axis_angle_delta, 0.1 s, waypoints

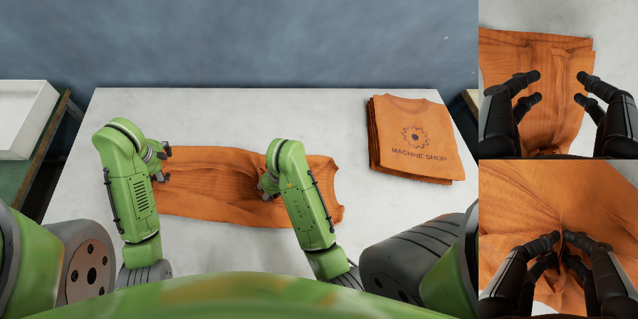R 329 -105 26, 0 0 -100, -45 90 0, 0, tips 18 -3 147, 18 12 148, -18 8 148, -18 -7 148. L 393 241 102, 26 0 -97, 97 -1 26, 50, tips 18 33 147, 18 -33 147, -18 -33 146, -18 33 147. Base. Head 0 63. Camera 94 0 725, 45 0 -89, 0 -100 0

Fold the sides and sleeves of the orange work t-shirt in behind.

right position: 0.0 -0.5 1.0; rotation: -0.35 -0.33 0.87 2.9; gripper: 0.0; thumb: 0.1 3.4 -2.5; index: 0.0 -4.7 -3.6; middle: 0.0 -4.7 -3.8; ring: 0.0 4.7 -3.9
left position: 0.0 0.0 0.0; rotation: -0.11 -0.99 -0.02 0.4; gripper: 5.0; thumb: 0.0 0.0 0.0; index: 0.0 0.0 0.0; middle: 0.0 0.0 0.0; ring: 0.0 0.0 0.0
base: 0.0 0.0 0.0
